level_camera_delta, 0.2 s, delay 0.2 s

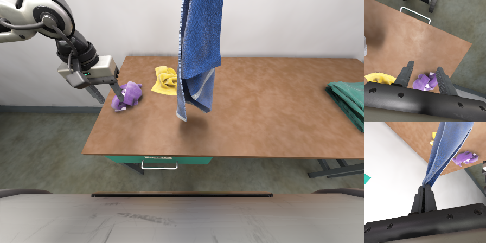R 41 -87 310, -12 72 68, -56 52 -65, 3. L -225 286 266, 0 100 0, -99 0 -13, 51. Base. Head 0 58. Camera 1339, 0 85 53, 100 0 0

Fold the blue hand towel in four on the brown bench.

R501496500503513511498 L500500500 B500500500 E500500
